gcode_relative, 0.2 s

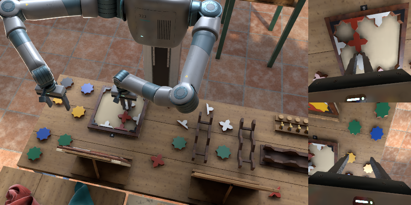R 479 -432 138, 0 0 -100, -4 -100 0, 84. L 371 -116 36, 0 0 -100, -5 -100 0, 21. Base. Camera 1168 184 1429, -52 -10 -85, -17 98 -1

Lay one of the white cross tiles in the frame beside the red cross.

T2 G91 G1 X-0.1 Y0.3 Z-1.0 A-0.1 B-0.3 C0.0 S33.9
